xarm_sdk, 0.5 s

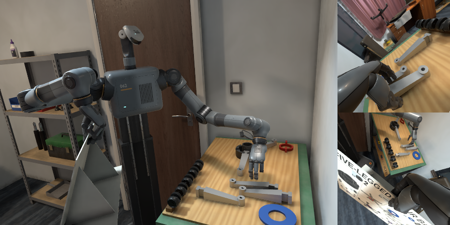R 482 -292 1234, -11 -49 -87, 18 85 -50, 0, tips 17 40 123, 24 53 125, 6 53 124, -14 43 56. L 558 405 912, 0 0 -100, -69 72 0, 48, tips 16 -14 124, 26 -79 124, 6 -79 125, -13 -40 67. Base. Camera 1372 -295 1545, -90 33 -28, 37 92 -10
right.set_servo_cartesian([482.0, -291.8, 1233.9, -150.0, 0.0, 167.7])
right.set_gripper_position(0)
right.move_thumb(16.8, 40.0, 123.3)
right.move_index(24.0, 52.9, 124.6)
right.move_middle(5.6, 53.0, 124.3)
right.move_ring(-13.6, 43.2, 56.3)
left.set_servo_cartesian([558.5, 405.1, 912.2, 180.0, 0.2, -136.4])
left.set_gripper_position(427)
left.move_thumb(16.2, -14.3, 123.6)
left.move_index(26.5, -78.9, 124.3)
left.move_middle(5.6, -79.0, 124.8)
left.move_ring(-13.1, -40.0, 66.7)
base.move(0.0, 0.0, 0.0)

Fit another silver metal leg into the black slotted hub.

right.set_servo_cartesian([481.1, -291.1, 1235.2, -149.9, 0.0, 167.7])
right.move_thumb(25.1, 80.0, 99.4)
right.move_index(22.0, 26.0, 108.7)
right.move_middle(5.6, 39.2, 117.0)
right.move_ring(-13.5, 43.3, 56.3)
left.set_servo_cartesian([570.9, 390.6, 905.2, 180.0, 0.2, -138.6])
left.set_gripper_position(424)
left.move_thumb(16.4, -14.3, 123.6)
left.move_index(26.9, -78.8, 124.3)
left.move_middle(5.6, -78.9, 124.7)
left.move_ring(-13.2, -40.2, 66.3)
base.move(0.1, 0.0, 0.0)
